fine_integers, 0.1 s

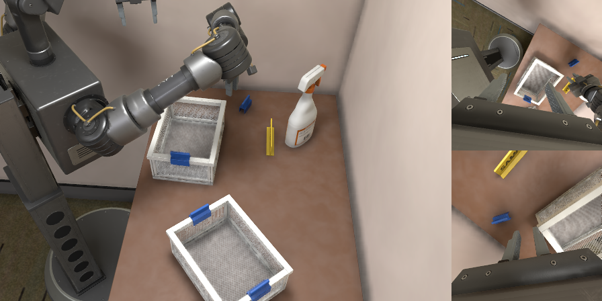R 566 -189 159, -1 1 -100, -95 -33 0, 26. L 348 -14 429, 0 0 -100, 87 -49 0, 80. Base. Camera -165 -1051 1166, 41 50 -76, 78 -62 1
56567,-18899,15929,-25575,18223,114,2601,34767,-1382,42902,27088,15886,29,8007,0,0,0

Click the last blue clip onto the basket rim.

58373,-18414,14204,-22463,21937,-28,2601,34784,-1375,42895,27088,15887,19,8007,-8,0,4
